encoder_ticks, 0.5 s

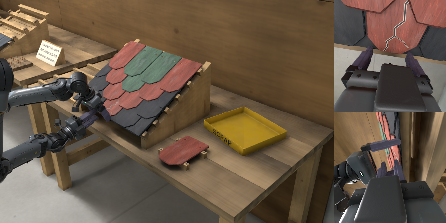R joints -14 -8 -30 85 27 32 83, 485 -28 98, 97 0 24, 24 0 -97, 23. L joints 24 1 -48 92 11 -91 36, 526 -27 85, 42 0 -91, 0 -100 0, 94. Torso joints 431. Base. Camera -270 -1286 902, 61 63 -49, 71 -70 -2
1884,1951,1702,3019,2358,2413,2990,23,2322,2061,1503,3096,2176,1016,2463,94,431,0,0,2048

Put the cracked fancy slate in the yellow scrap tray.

1904,1946,1711,3005,2353,2406,2992,23,2335,2046,1521,3071,2170,1023,2451,94,431,0,0,2048
